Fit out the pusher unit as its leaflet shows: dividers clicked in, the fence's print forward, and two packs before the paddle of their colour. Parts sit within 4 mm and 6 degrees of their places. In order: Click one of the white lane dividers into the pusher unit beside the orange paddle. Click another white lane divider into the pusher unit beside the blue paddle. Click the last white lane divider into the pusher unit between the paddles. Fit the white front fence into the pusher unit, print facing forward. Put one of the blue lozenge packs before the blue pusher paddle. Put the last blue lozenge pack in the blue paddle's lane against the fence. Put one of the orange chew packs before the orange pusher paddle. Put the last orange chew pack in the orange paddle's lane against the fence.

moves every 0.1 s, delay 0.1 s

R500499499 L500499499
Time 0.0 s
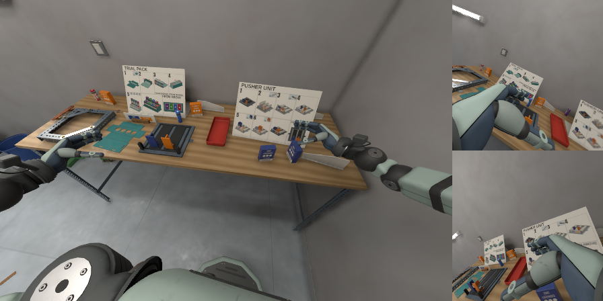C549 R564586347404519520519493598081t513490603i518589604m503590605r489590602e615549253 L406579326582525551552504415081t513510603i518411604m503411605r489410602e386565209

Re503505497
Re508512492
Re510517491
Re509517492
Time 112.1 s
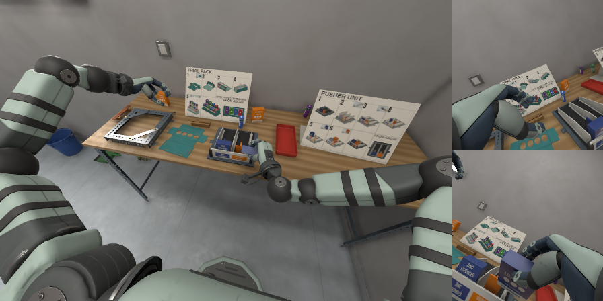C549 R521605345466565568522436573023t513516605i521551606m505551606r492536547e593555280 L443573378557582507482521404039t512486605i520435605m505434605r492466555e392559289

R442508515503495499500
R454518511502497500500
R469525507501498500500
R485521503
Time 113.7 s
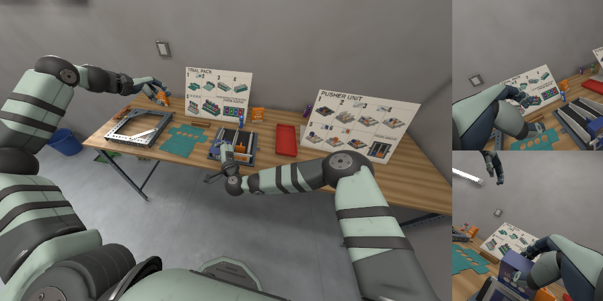C549 R493619356463562569516431570023t513516604i521551606m506551606r492536547e566568294 L443573378557582507482521404039t512486605i520435605m505434605r492466555e392559289

R506500515
R504501515498500501500t499515497i498491497m499493497
R503503514495500501500t499517497i498490497
R504504516489500502500t499518496m499492496
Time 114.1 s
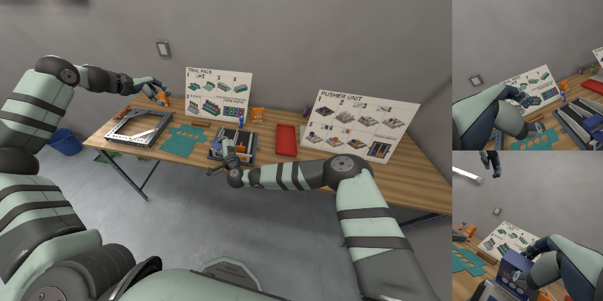C549 R494619363463563568516432572023t515516604i521552606m505551606r492536547e568571294 L443573378557582507482521404039t512486605i520435605m505434605r492466555e392559290

R505504518484500503500i498489496e515528495
R507504519481501504500
R507504519479501505500
R505500517477500505500t499513498i499492498m500494498
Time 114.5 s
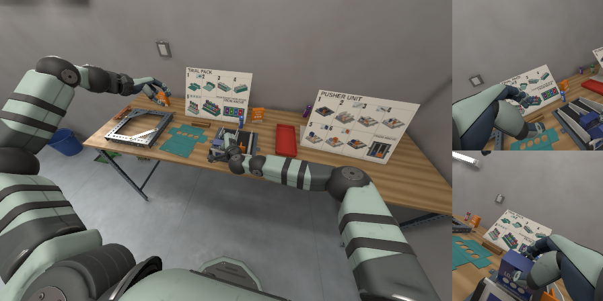C549 R496622371459576550520454586023t514516604i520551606m505551605r492536547e573582292 L443573379557582507482521404039t512486605i520435605m505434605r492466555e391559290

R505499516476500505500t499515497i498491497
R504500513478500505500t499517497m500493497
R503501509482500504500t499519496i498489496m500492496
R503500504489500502500
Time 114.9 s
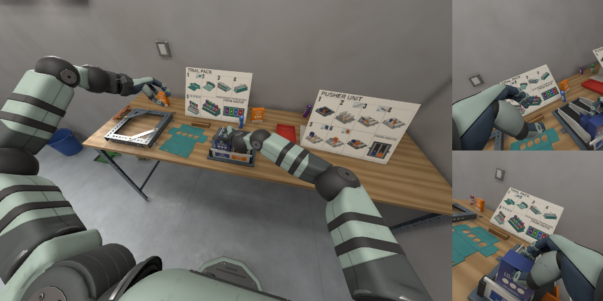C549 R497622376453585525522484596023t513516604i520551606m505551606r492536547e567581293 L443573378557582507482521404039t512486605i520435605m505434605r492466555e392559289

R502499501t499513497i499492497m500494497
hold
Rt500515497
Rt500517496
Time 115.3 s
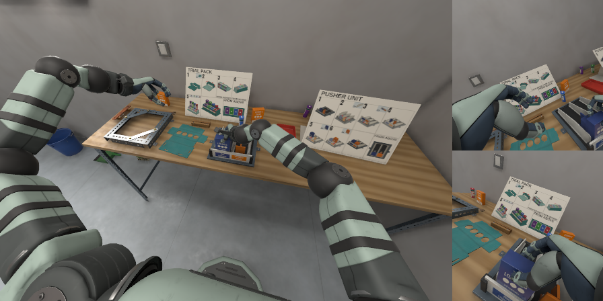C549 R498623377451586516522494597023t513515604i520551606m505551605r492536547e563579294 L443573378557582507482521404039t512486605i520435605m505434605r492466555e392559289

Rt500519496i499491497m500493497
hold
Ri498491497
hold
R501498499
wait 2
R501502499
R501504498
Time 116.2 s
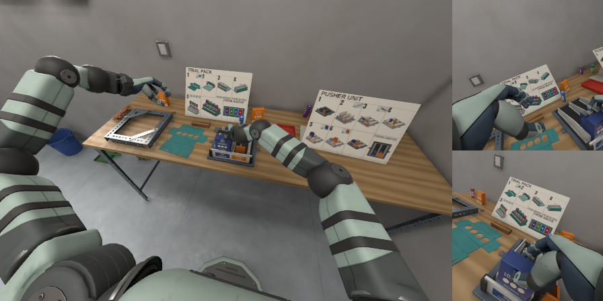C549 R498623378452586517522494597023t513516604i520551606m506551605r492536547e563579294 L443573378557582507482521404039t512486605i520435605m505434605r492466555e392559289

R501506498
R501505499500499500500t500514498i499493498m499494498
R501503499t500505499i500498499m500498499
Rt500499500i500501500m500501500
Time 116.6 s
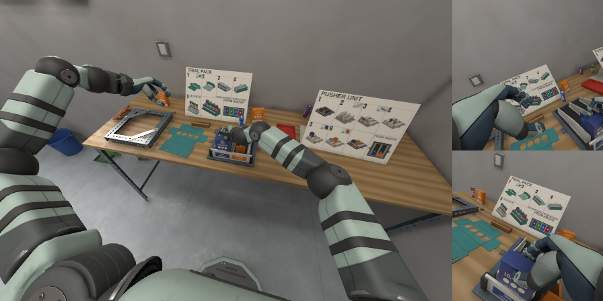C549 R497625378451586516522494597023t513515604i520551606m506551605r492536547e563580294 L443573378557582507482521404039t512486605i520435605m505434605r492466555e392559289

R501500498
Ri500501500m500501500
Rt499500500i500501500m500501500
Rt500498500i500503500m500503500
Rt499494500i500508500m500508500r500499502
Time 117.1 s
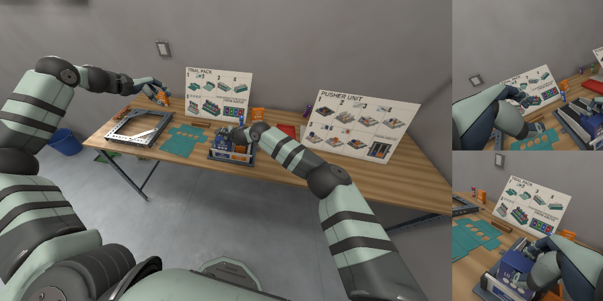C549 R498625378451586516522494597027t513513604i520553606m506553606r492536547e563580294 L443573378557582507482521404039t512486605i520435605m505434605r492466555e392559289

Rt499493500i500512500m500512500r500499504
Rt500497500r500500505
Rt500501500r500499505
Rt500503500r500499504
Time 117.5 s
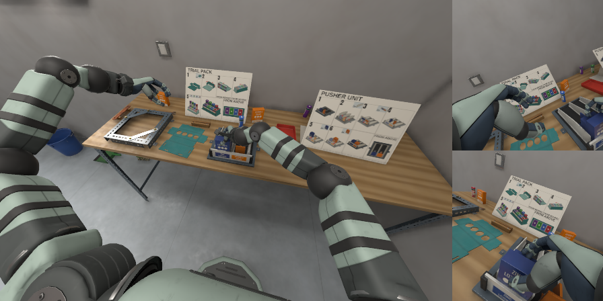C549 R498625378451586516522494597044t513508604i520565606m506564606r492535551e563580294 L443573378557582507482521404039t512486605i520435605m505434605r492466555e392559289

R501498498t500504500
R500493497r500500502
R500487496t500503500r500500502
R500484495r500500501
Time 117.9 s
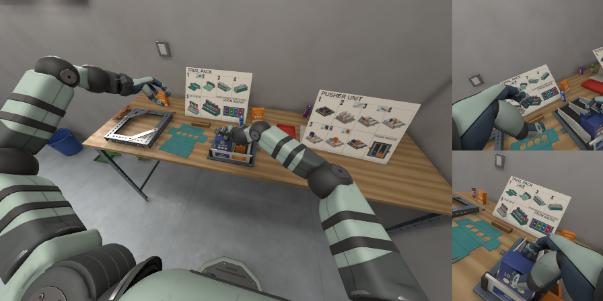C549 R497623377452586516521494597041t513511605i520565606m506565606r492534555e563580294 L443573378557582507482521404039t512486605i520435605m505434605r492466555e392559289

R499486492
R495492485e503501500
R493498480e504507499
R495505486
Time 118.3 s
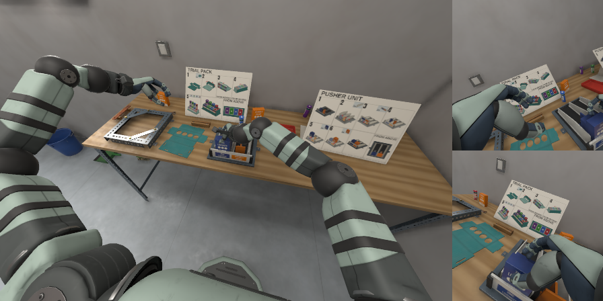C549 R496619373451586517522493597040t513513605i520566606m506565606r492534556e564577294 L443573378557582507482521404039t512486605i520435605m505434605r492466555e392558289

R499510494
R501511498
R501512499
R501512499
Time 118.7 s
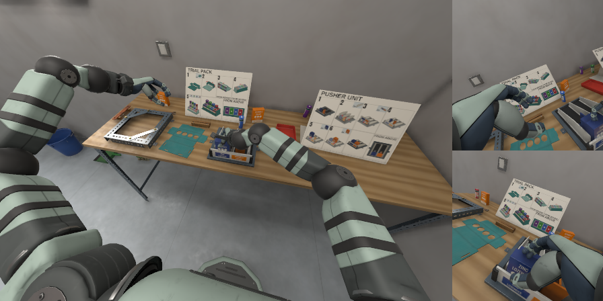C549 R495624371451586517522493597040t513513605i520565606m506565605r492534556e566581293 L443573378557582507482521404039t512486605i520435605m505434605r492466555e392559289

R501511498m499500500
R501506498
Rm499500500
hold
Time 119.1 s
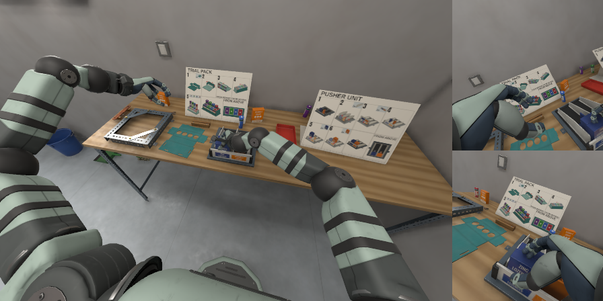C549 R495626371451586517522493597040t513513605i520565606m505565605r492534556e566582293 L443573378557582507482521404039t512486605i520435605m505434605r492466555e391559289

hold
R505489499
R514477499m499501501
R532475500500499501500
R549482500500497501500t500498500i500502499m500502500e536494491
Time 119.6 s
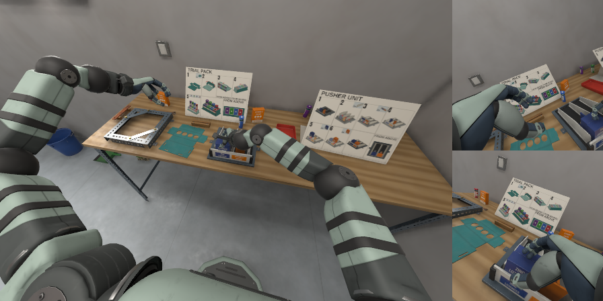C549 R499620371451586516521493597040t513513604i520566606m505565605r492534556e572579292 L443573378557582507482521404039t512486605i520435605m505434605r492466555e392559289

R559487501499495501500e540499487
R561490502498493501500i500501500m501501500
R560492503498491501500t500497500i500503500m501503500
R560492503498490501500t500498500i500502500m500502500
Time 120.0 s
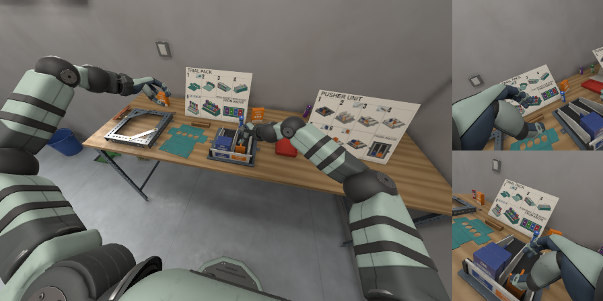C549 R523616372449585511513496599043t513511604i520567605m505567605r492534556e587577286 L443573378557582507482521404039t512486605i520435605m505434605r492466555e391559289

R560493502498491501500t500496500i500504500m500504500
R559492502498492501500t500499500i500501500m500501500
R554494501498493500500t500497500i500503500m500503500e504490498
R545495501499494500500t500499500i500501500m500501500e497490501
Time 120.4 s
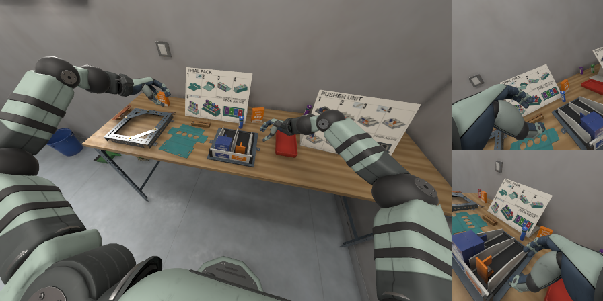C549 R546613373447585502502499600049t513509604i520570605m505570605r492534556e594573282 L443573378557582507482521404039t512486605i520435605m505434605r492466555e391559289

R533497500499496500500t500498500i500502500m500502500e495492504
R521497500
R510499499
R503499498500500500500t500499500
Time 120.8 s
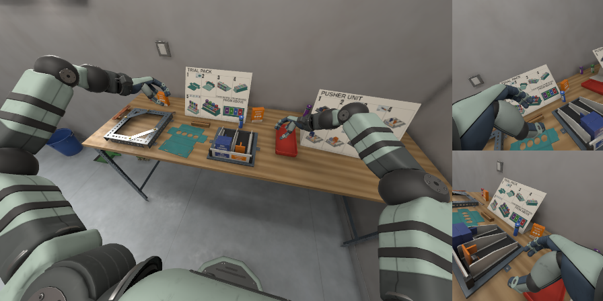C549 R561611374447585497495500600053t512507605i520572605m505572605r492534556e593569282 L443573378557582507482521404039t512486605i520435605m505434605r492466555e391558289

hold
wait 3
R500500498
R500501497
hold
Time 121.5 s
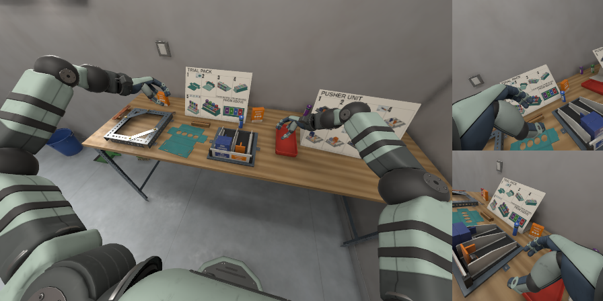C549 R562611374447585497495500600054t512506605i520572605m505572605r492534556e593569283 L443573378557582507482521404039t512486605i520435605m505434605r492466555e391559289

hold
hold
B502501500
B507502500
R500500499 B514505501
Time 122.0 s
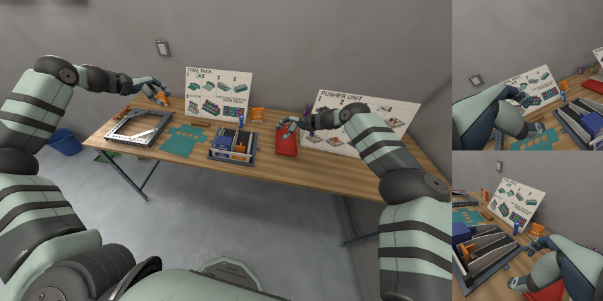C549 R562611374447585497495500600054t512506605i520572605m505572605r492534556e594569284 L443572378557582507482521404039t512486605i520435605m505434605r492466555e391559290

B521508501
B529510501
B535512501
B540514502
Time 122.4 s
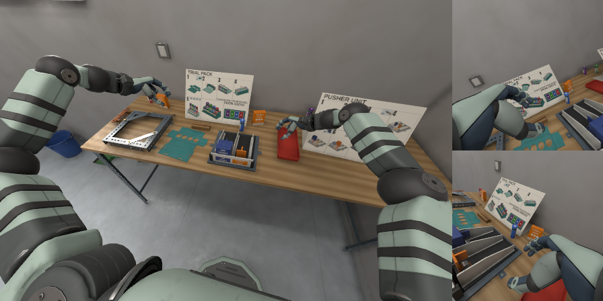C549 R562611374447585497495500600054t512506605i520572605m505572605r492534556e593569284 L443572379557582507482521404039t512486605i520435605m505434605r492466555e392559291

B544515502
B547516501
B549517501
B550517502
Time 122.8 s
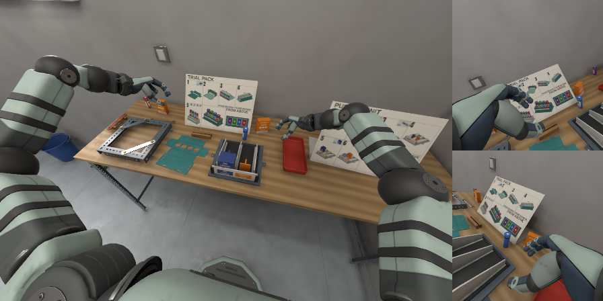C549 R562611374447585497495500600054t512506605i520572605m505572605r492534556e593569283 L443573379557582507482521404039t512486605i520435605m505434605r492466555e391559290

B551517502
B550517502
B547516502
B543515502
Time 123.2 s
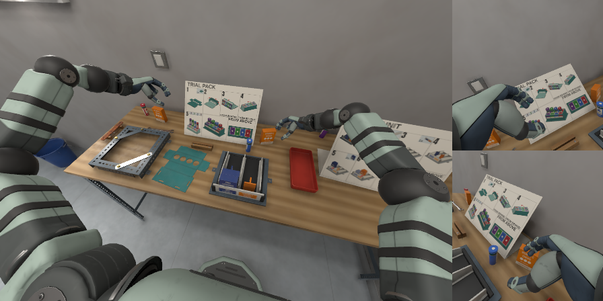C549 R562612374447585497495500600054t512506605i520572605m505572605r492534556e593569282 L443573378557582507482521404039t512486605i520435605m505434605r492466555e391558289

B538514501
B533512501
B527509501
B521507501
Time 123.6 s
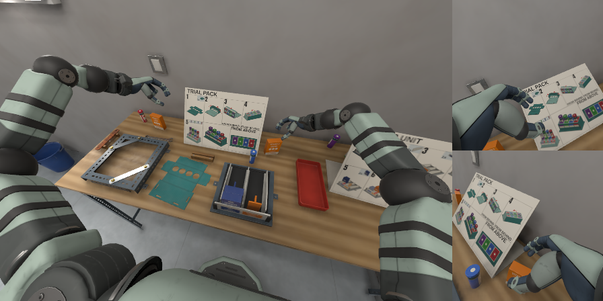C549 R562612373447585497495500600054t512506605i520572605m505572605r492534556e594569281 L443573378557582507482521404039t512486605i520435605m505434605r492466555e391558288

B513504500
hold
hold
hold
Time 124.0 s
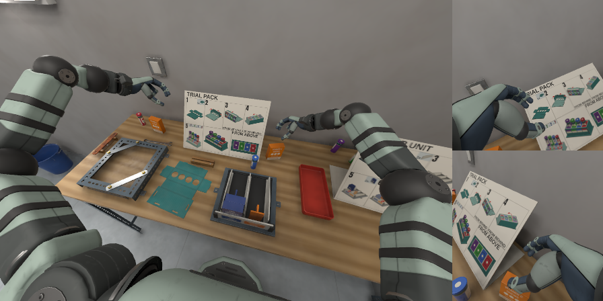C549 R562612373447585497495500600054t512506605i520572605m505572605r492534556e594569281 L443573377557582507482521404039t512486605i520435605m505434605r492466555e391558287

hold
hold
hold
hold
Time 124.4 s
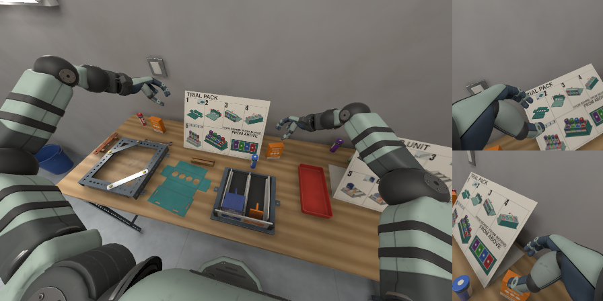C549 R562611374447585497495500600054t512506605i520572605m505572605r492534556e593569283 L443572378557582507482521404039t512486605i520435605m505434605r492466555e391559290

hold
hold
hold
R501511500500499500500
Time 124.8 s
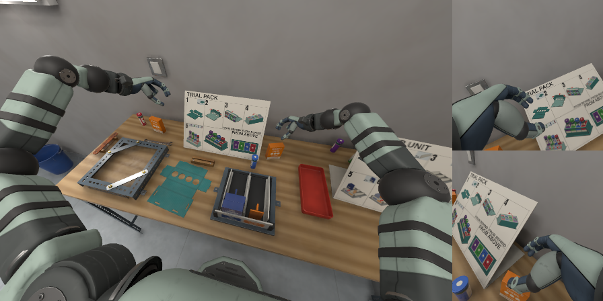C549 R562611374447585497495500600054t512506605i520572605m505572605r492534556e594569282 L443573378557582507482521404039t512486605i520435605m505434605r492466555e391559289

R502522502500497500500
R502523502
R502517501501498500500
R501509498
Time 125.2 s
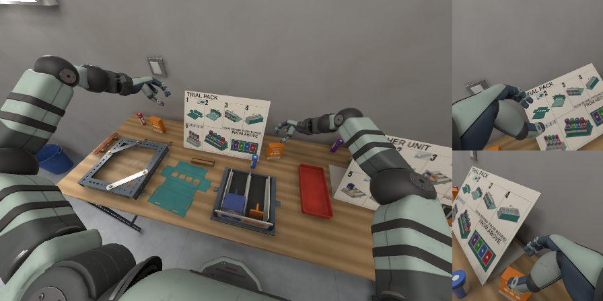C549 R562618375447585496493500600054t512506605i520572605m505572605r492534556e591572284 L443573378557582507482521404039t512486605i520435605m505434605r492466555e391558289

R501503497
hold
hold
hold
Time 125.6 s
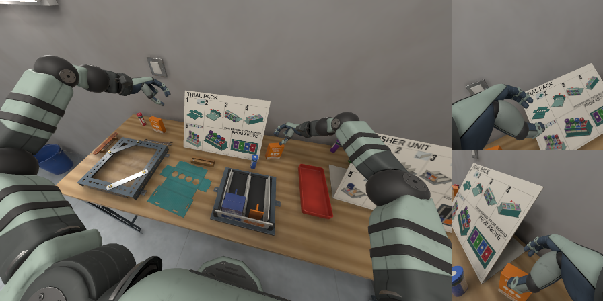C549 R562621375447585496491500600054t512506605i520572605m505572605r492534556e591573285 L443572378557582507482521404039t512486605i520435605m505434605r492466555e391559289

R500508498
R501518498t500502500i500498500m500498500
R501523498499500500500t500503500
R501523498t500508500i500495500m500496500r500500498
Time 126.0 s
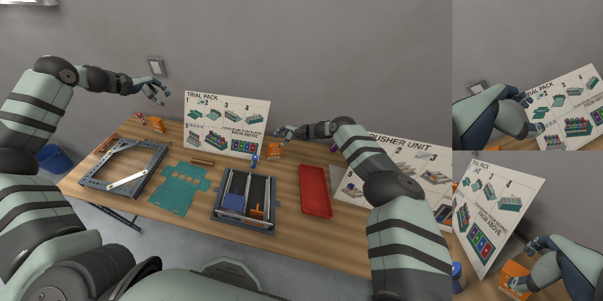C549 R563628375447585495491500600051t513507605i520571605m505571605r492534556e589576285 L443573378557582507482521404039t512486605i520435605m505434605r492466555e391558289

R500519498t500502500i500497500m500498500r499500500
R500514498t500504500i500495500m500495500r500500501
R501509498t500504500i500495500m500495500r500500501
R501506497i500495500m500495500
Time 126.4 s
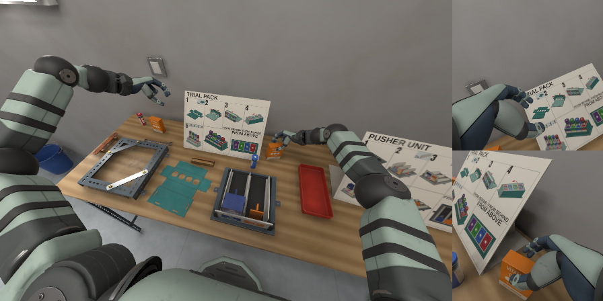C549 R563634375447585495491501600043t513512605i520567605m505567605r492534556e588579285 L443573378557582507482521404039t512486605i520435605m505434605r492466555e391558289

R500504497t500504500i500495500m500495500
Rt500504500i500495500m500495500
Rt500504500i500495500m500495500
Rt500504500i500495500m500495500
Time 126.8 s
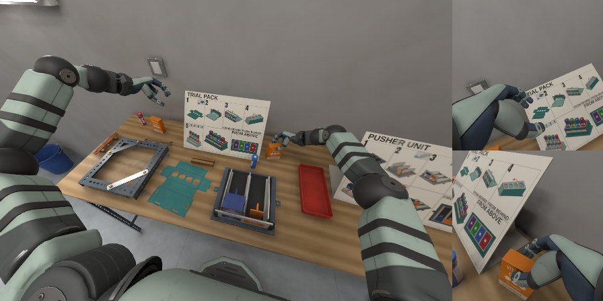C549 R563635376448585496491500600032t513517605i520560605m505561605r492534555e588580286 L443573378557582507482521404039t512486605i520435605m505434605r492466555e391559289

Rt500500499i500495500m500495500
Rt500499500i500495500m500495500
Ri500495500m500495500
Rt500501500i500499500m500499500
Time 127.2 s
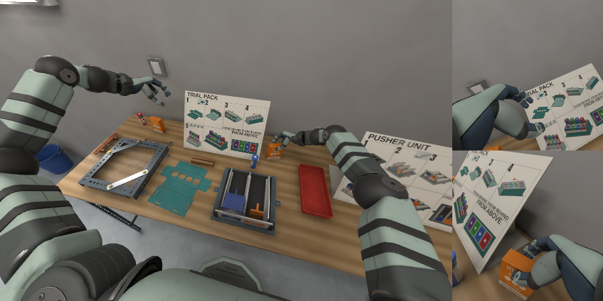C549 R563635376448585496491500600026t513516605i520555606m505555606r492534555e588580286 L443573378557582507482521404039t512486605i520435605m505434605r492466555e391559290

Rt501509499i499498499m500498499
Rt501516497i499495498m500496498r500500498
Rt501519496i499493498m500493497
Ri499492498r500500498
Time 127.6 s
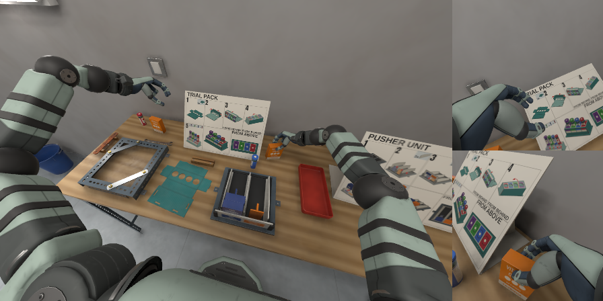C549 R563635376448585495491500600024t513518605i520554605m505554605r492534554e588580286 L443573378557582507482521404039t512486605i520435605m505434605r492466555e391559289

R501499496t501518495i499491498m499492497r500500498
R502486495r500500498
R505470492500500500500r500500498
R515459481503500500500t501512497i499493498m500494498r500500498e530490481
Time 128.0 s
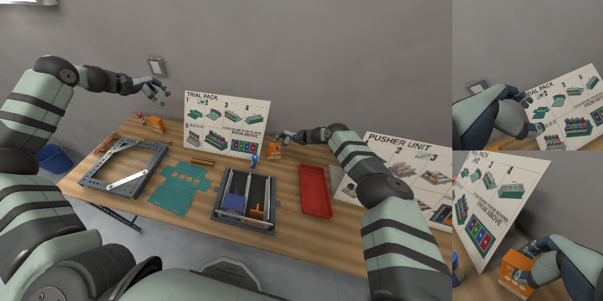C549 R563631375448585495491501600023t513519604i520554606m505554605r492534551e589579285 L443573378557582507482521404039t512486605i520435605m505434605r492466555e391558289

R525457467506500501500r500500498
R533460459510500502500t501513497r500501498
R535462456513499502500t501516497i499492498m500493498r500501498
R535466455515499502500t501517496m500492497r500501498
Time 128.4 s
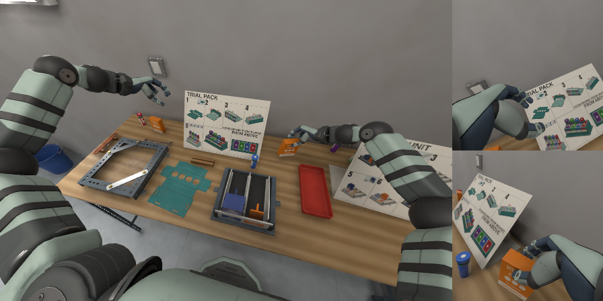C549 R574614362447585505492489599023t513519604i520554605m505554605r491535549e607576270 L443572378557582507482521404039t512486605i520435605m505434605r492466555e391558289

R533468456515499502500t501518495i499491497
R531472459512499502500r500501499
R528477464509499502500e515501459
R522484473507500501500t501515496i499493498m499493497
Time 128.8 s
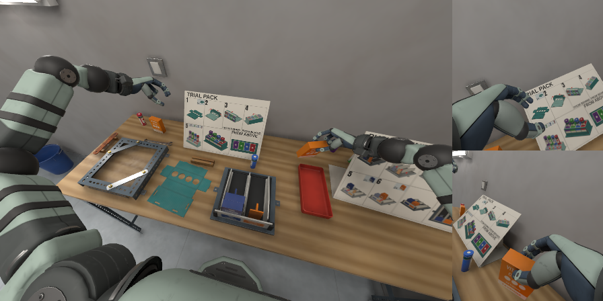C549 R588601345445581521491469595023t513519604i520554605m506554605r491536547e622577245 L443572378557582507482521404039t512486605i520435605m505434605r492466555e391559290

R514491482t501513497i499494498m499494498
R506495491
hold
hold
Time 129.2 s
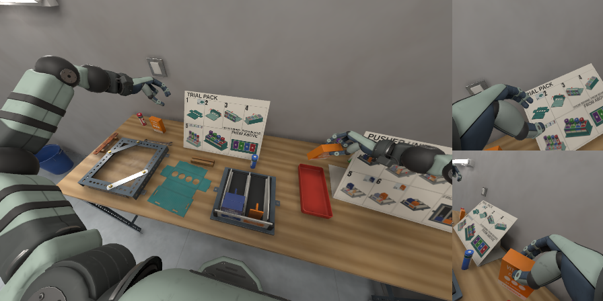C549 R593597338445580525492465593023t513519604i520554605m505554605r491536547e625577235 L443573379557582507482521404039t512486605i520435605m505434605r492466555e391559290

hold
R500499499501500500500
hold
B500502499
B498507497
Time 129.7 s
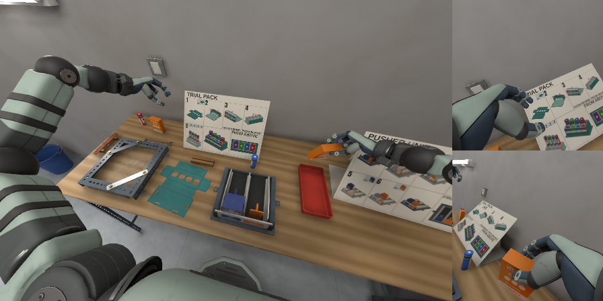C549 R593597339445579525492465593023t513519604i520554605m505554605r491536547e625577235 L443573379557582507482521404039t512486605i520435605m505434605r492466555e391559290

B497514495
B495522492
B493529489
B492536486
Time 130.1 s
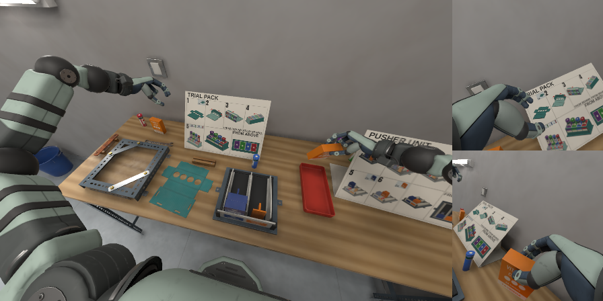C549 R593598339444579525492465593023t513519604i520554605m505554605r491536547e624577235 L442572378557582507482521404039t512486605i520435605m505434605r492466555e390559289

B491542483
B490548481
B488553479
B488557477
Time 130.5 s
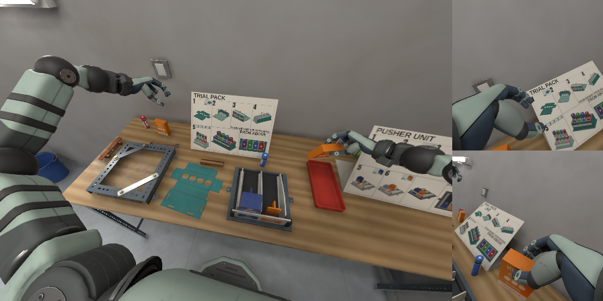C549 R593597339445579525492465593023t513519604i520554605m505554605r491536547e625577235 L442572379557582507482521404039t512486605i520435605m505434605r492466555e390559290

B487561476
B487564475
R499500499 B486566474
B486567473
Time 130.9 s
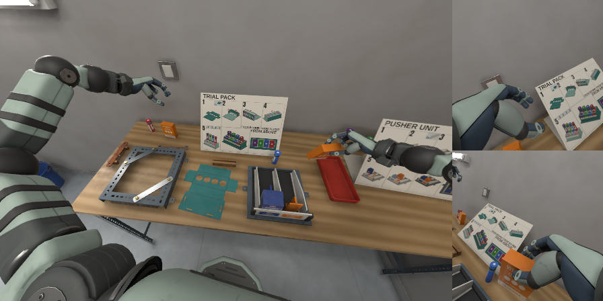C549 R593597339445579525492465593023t513519604i520554605m505554605r491536547e625577235 L443572379557582507482521404039t512486605i520435605m505434605r492466555e391559290

B486567474
B486566474
B487564475
B487561476
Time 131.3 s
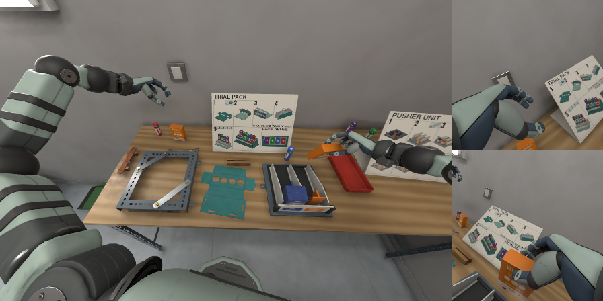C549 R593597339445579525492465593023t513519604i520554605m505554605r491536547e625577235 L443573379557582507482521404039t512486605i520435605m505434605r492466555e391559290

B488558477
B488553479
B489550480
B490544482
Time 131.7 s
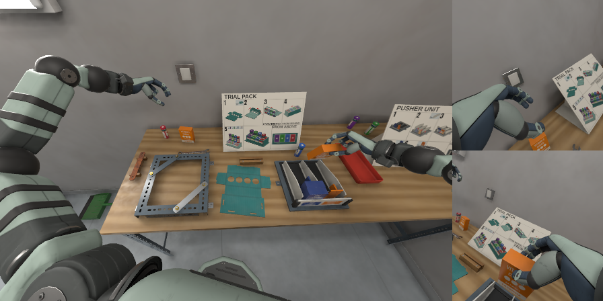C549 R593597339445580525492465593023t513519604i520554605m505554605r491536547e626577235 L443573379557582507482521404039t512486605i520435605m505434605r492466555e392559290

B492538485
B493531488
B495524491
B497517494
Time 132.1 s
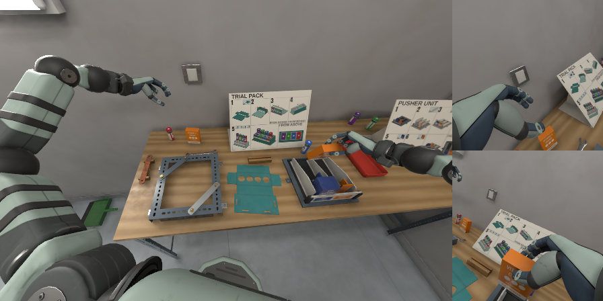C549 R594597338445580525492465593023t513519604i520554605m505554605r491536547e625577235 L443573379557582507482521404039t512486605i520435605m505434605r492466555e391558290

B498509496
hold
hold
hold
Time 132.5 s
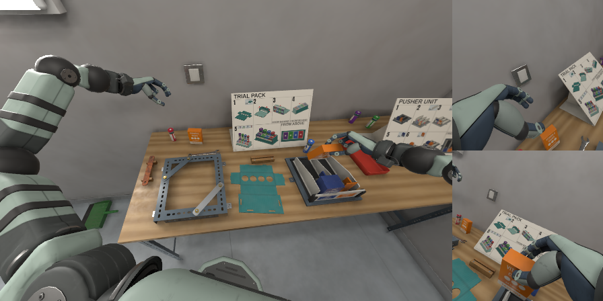C549 R594597338445580525492465593023t513519604i520554605m505554605r491536547e626577235 L443573379557582507482521404039t512486605i520435605m505434605r492466555e392558290

hold
hold
R509495488502500500500
R521491475505500500500
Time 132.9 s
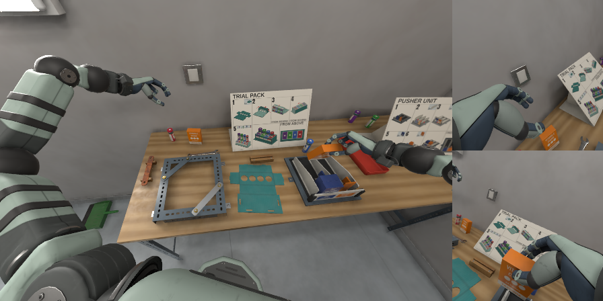C549 R593597338445579525492465593023t513519604i520554605m505554605r491536547e625577235 L443573379557582507482521404039t512486605i520435605m505434605r492466555e391559290

R533488462508500500500
R541488453511500501500
R544493450514500501500
R543501451515499501500t501514497m500493497
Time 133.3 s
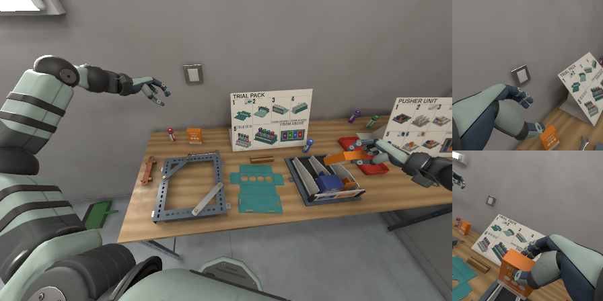C549 R606593324445576534492454589023t513519604i520554605m505554605r491536547e626573217 L443572378557582507482521404039t512486605i520435605m505434605r492466555e391559289

R539518456514499501500t501516496i499492498
R533535462513500501500t501517496m500492497
R522546475510500500500t502518495m500491496
R511549486507499500500i498491497
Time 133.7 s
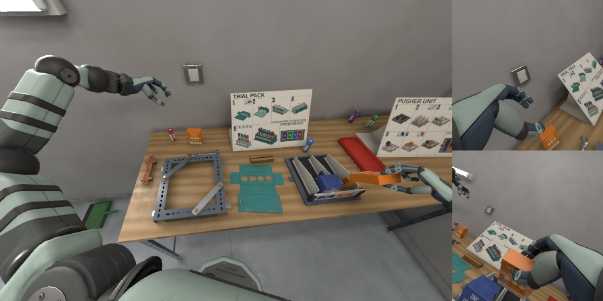C549 R623600306444567549492437577023t513519604i520554605m505554605r491536547e624570201 L443573379557582507482521404039t512486605i520435605m505434605r492466555e391559290

R503539494
R500524498t501513497i499494498m499494497
R499511499m499494498
R499503499
